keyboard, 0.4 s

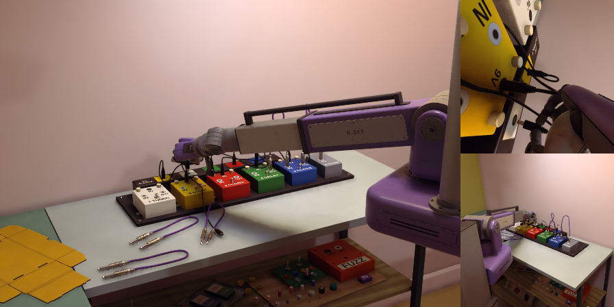R -155 704 1875, 5 61 79, -99 -6 11, 0, tips 17 36 105, 19 56 103, 7 33 70, -8 28 64, -17 31 56. Base. Camera 797, -1 34 94, 100 2 0

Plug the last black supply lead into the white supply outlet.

> f8 s3
